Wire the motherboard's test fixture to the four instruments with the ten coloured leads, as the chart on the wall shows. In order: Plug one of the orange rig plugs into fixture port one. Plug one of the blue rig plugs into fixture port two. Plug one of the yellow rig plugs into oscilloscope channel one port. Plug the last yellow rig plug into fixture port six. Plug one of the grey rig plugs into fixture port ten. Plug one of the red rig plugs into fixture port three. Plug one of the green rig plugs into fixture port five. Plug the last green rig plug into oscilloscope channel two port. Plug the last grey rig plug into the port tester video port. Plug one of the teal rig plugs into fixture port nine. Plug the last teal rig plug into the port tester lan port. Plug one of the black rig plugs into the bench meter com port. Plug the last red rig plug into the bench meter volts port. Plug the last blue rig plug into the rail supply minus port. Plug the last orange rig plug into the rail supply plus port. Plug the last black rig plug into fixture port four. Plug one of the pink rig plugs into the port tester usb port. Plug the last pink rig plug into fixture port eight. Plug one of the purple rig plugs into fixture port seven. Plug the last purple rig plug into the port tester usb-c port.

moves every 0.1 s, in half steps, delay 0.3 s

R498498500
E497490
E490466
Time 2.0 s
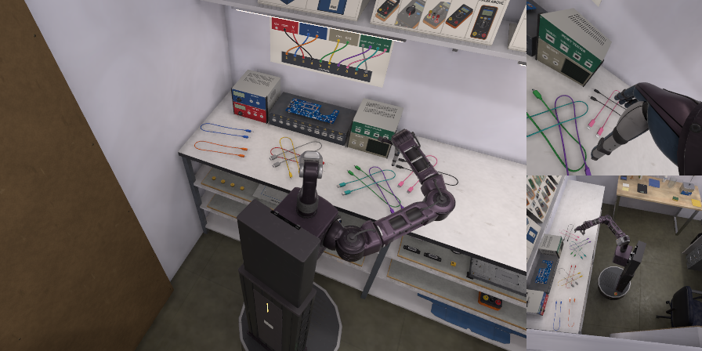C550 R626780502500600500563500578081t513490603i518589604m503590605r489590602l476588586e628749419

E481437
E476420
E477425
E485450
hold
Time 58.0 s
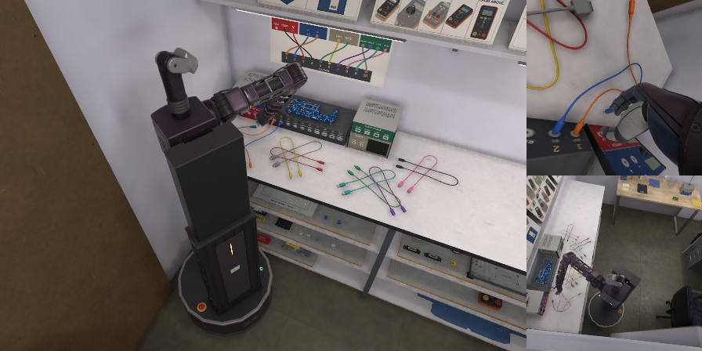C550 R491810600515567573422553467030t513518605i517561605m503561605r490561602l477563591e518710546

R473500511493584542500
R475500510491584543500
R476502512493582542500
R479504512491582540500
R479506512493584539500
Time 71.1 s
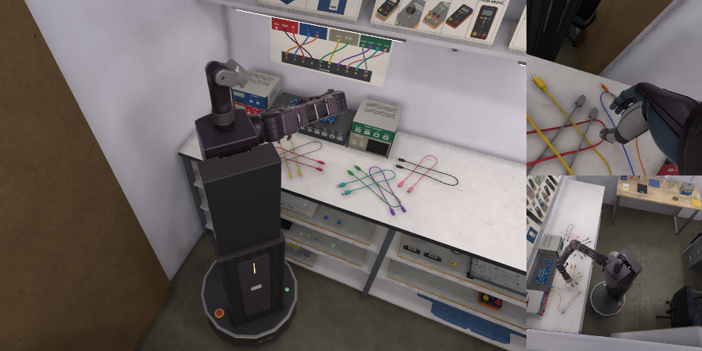C550 R511809562490599502408492462036t512515605i518564605m504564606r490564602l477566592e556727525

R560524410478520496500t500499500
R562538404475522497500
R554552418477520498500
R539560442483516500500
R521556468491508499500
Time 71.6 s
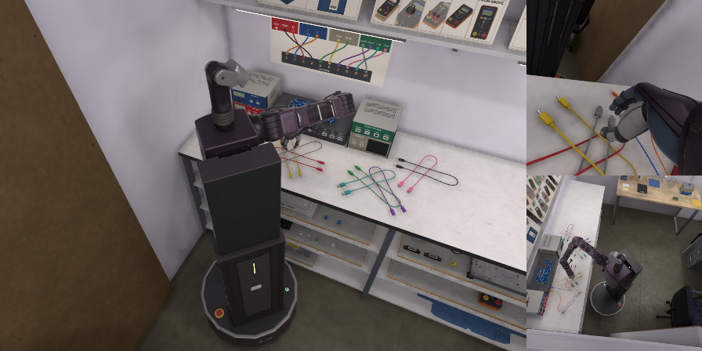C550 R520810547492599492404490473031t513518605i518561605m504561606r490562602l477564592e563723516

R508544486
R501524496
R497508498500500500500
R498500499
hold
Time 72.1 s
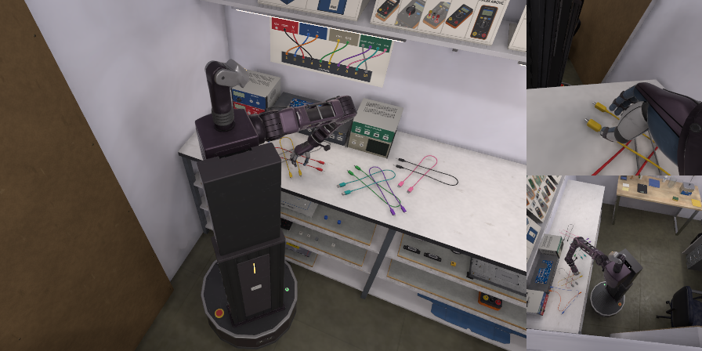C550 R529823534491598481402488486031t513518605i518561605m504561606r490562602l477564592e562727515

hold
R499510494t500505500i500495500m500494500r500495500l500495500
R501520488500502500500
R501528486t500505500i500494500m500494500l500495500
R499532487500502500500t500504500i500494500m500494500r500495500l500495500
R499530492t500504500i500494500m500494500l500495500
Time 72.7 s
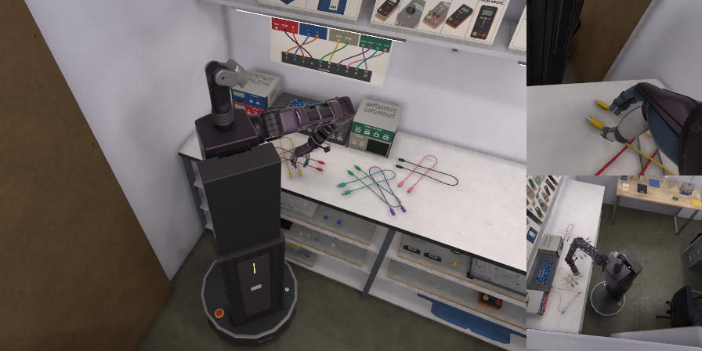C550 R529825534491598481402488486029t513519605i518560605m504560606r490561602l477563592e562728516

R499524494t500504500i500494500m500494500r500495500l500495500
R500514497t500504500i500494500m500494500r500495500l500495500
R498508499t500505500i500494500m500494500r500495500l500495500
Rt500504499i500497499m500498499r500491500l500492500
Rt501514495i500493496m500496497r500493500
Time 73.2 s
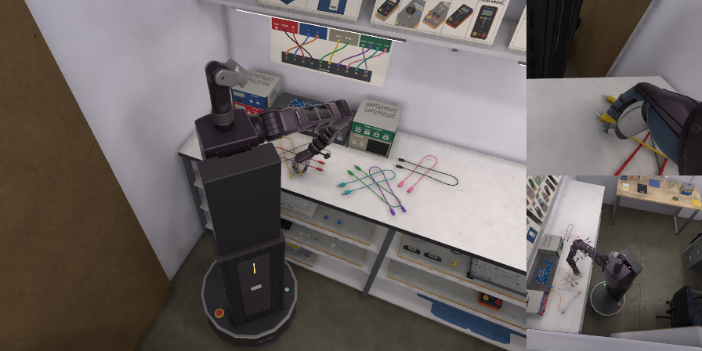C550 R530832531490598481402488487012t513526605i518551606m504550606r490553602l477554592e560733517

Rt502523490i499488494m500494496
Rt503526489i499485494m500492496r500497500l500497500
hold
Rt502524490
Rm501492497
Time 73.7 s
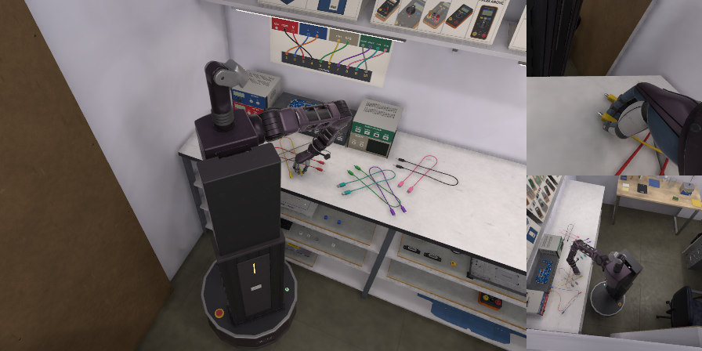C550 R530833531490598481402488487008t513528604i518549605m503548605r490544602l477545592e560734517

Rm501491497r500498500
hold
hold
R503484502502502501500t502526489i498485494l500499500
R511464508506502502500
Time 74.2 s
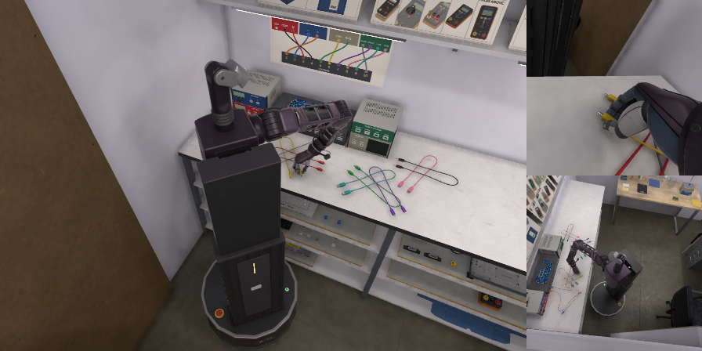C550 R530833531490598481402488487007t514528604i518548606m503547606r489542603l476543592e560734517

R528448520517494500500t502523491i499486495r500498499
R543444529530480497500t501519494i501487496m500493497l501499500
R557450534541458491500
R565458537545440486500t501520493i499486495m501492497r500498500l500499500
R569468538544428480500l500498500
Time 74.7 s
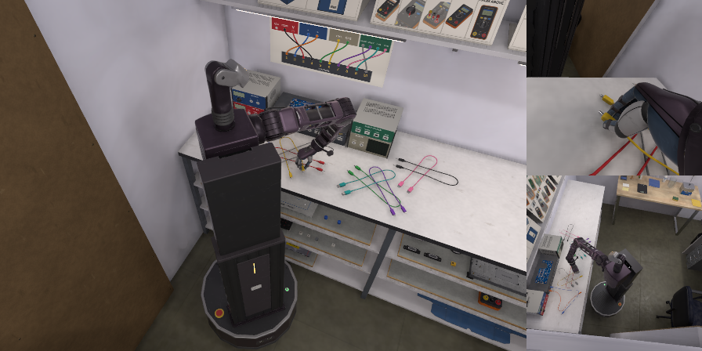C550 R533827533490599486402488486007t514529604i516549606m503548606r489542603l476542592e562729515

R569476535538426478500t501523491i498486494m501491496r501497499
R565484530534422477500t501525490i499484494
R564486527529420474500t502527488i499483493m500490495
R562490523523420472500t502528487
R562492520517420473500
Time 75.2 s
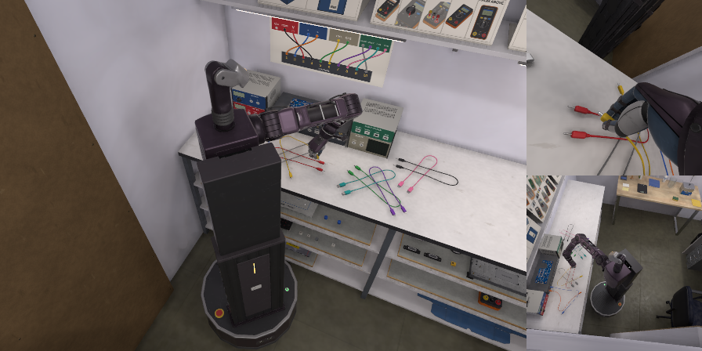C550 R551817543500598522425515436007t514528605i517548606m503547606r489540603l477540592e566720510

R560496516510418473500i503482493
R559496513507416470500
R556498511500416470500
R554500507495418469500
R551504505490418470500
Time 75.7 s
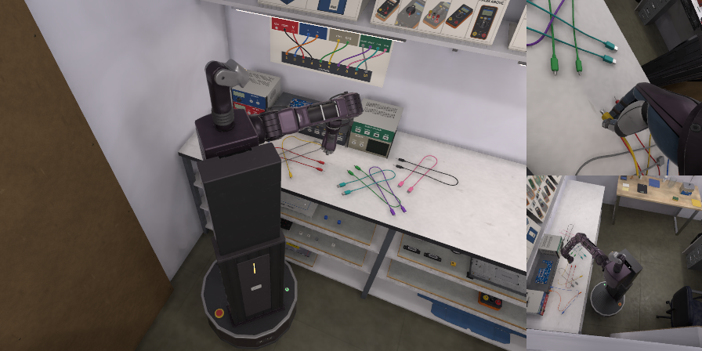C550 R567815549499593538488537408006t516530604i513550606m502546606r490538602l477540592e566718509

R548506502485420469500
R546512501481420469500
R543516499476422468500
R536520499477432471500
R528524498479446475500
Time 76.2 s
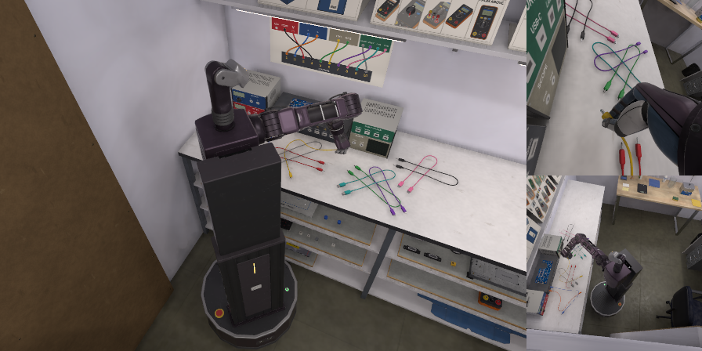C550 R580816550498596529559525423005t516530604i513550607m502546606r490538602l477540592e566719510

R520530502489472485500
R515530503497494490500e484526525
R508520503t498522491i504482493m502492496
Rt498520492i504483494m502493497
R498500499t497519493i502484494
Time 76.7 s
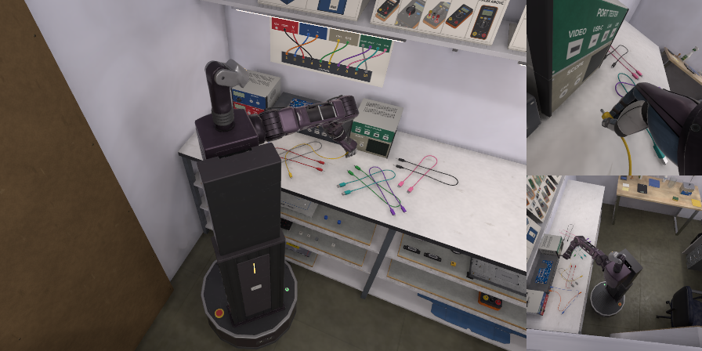C550 R589822550507599515589501454005t517530604i513550607m502545606r490538602l477540592e564725513

Rt498521492
Rr500499500
R497500500
R498500503
R501498508
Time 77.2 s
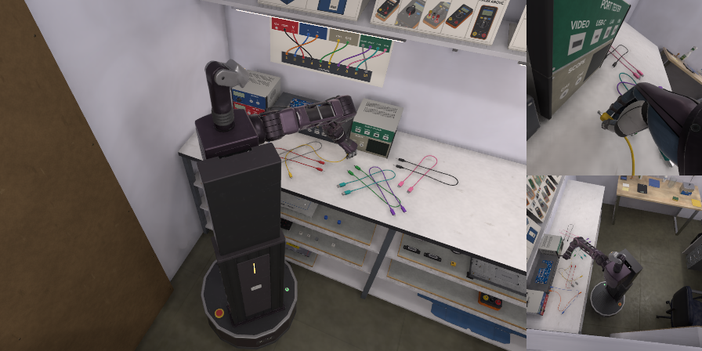C550 R590824551508598515588500453007t516528605i518549606m504546607r490539602l477540592e562726515

R504498518501498498500
R507498527501494498500
R510498534500492500500
R510498537500492500500
R508498533
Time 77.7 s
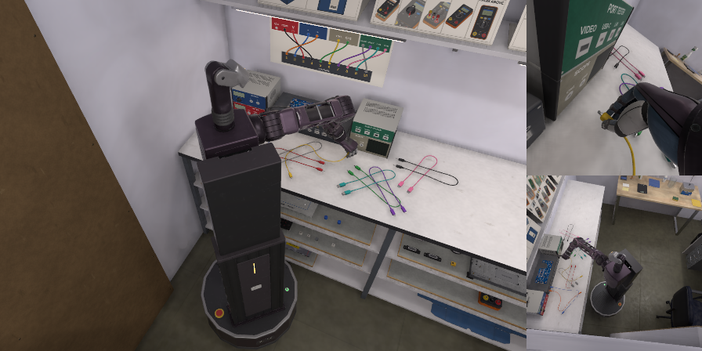C550 R590824553509598516589500454007t516528605i518549606m504546606r490539603l477540592e562727516

R507498525503496500500
R504498518
R501498508500498500500
hold
hold
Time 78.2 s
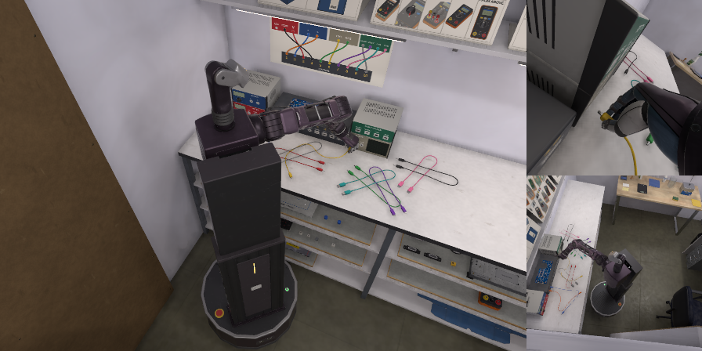C550 R593824561507598517591500458007t516528605i518549606m504546607r490539603l477540592e560730519

R504498505503502500500
R507498510504506498500
R508498513
R505500511
R503498510
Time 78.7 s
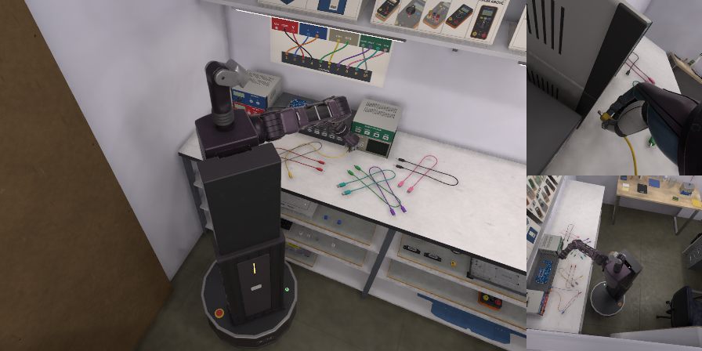C550 R594823563508598517591500458007t516528605i518549606m504546606r490539603l477540592e559730520

R503498507
R504498505
R505498504
Rt500524491i499485494m500491496
R503498502t501527489i499483494
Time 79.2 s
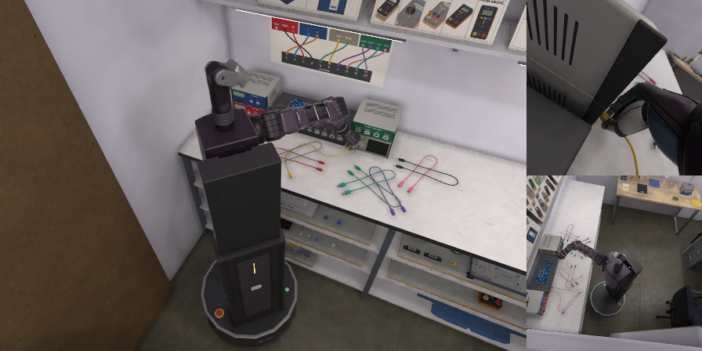C550 R596823565508598518590500456007t515528605i518548606m504546606r490539603l477540592e557732522

Rt501529487i498482493m500490495
hold
Rt501530487
Rt502535484i492483492m500489494
R495498506t503539480i492481491m500487494
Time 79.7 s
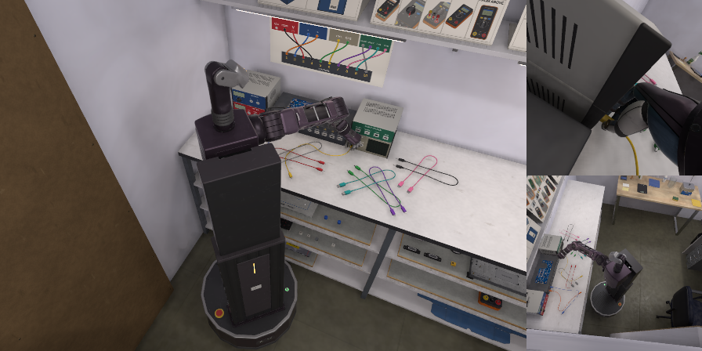C550 R597823565509598517590500456007t515526605i523546606m504546606r489540603l477540592e557733522

R497498510t504539479i493480490m500487493
R502500511t504539479i495478489r501494497
R503500512t504539479i497477489
R505500514
R507500515
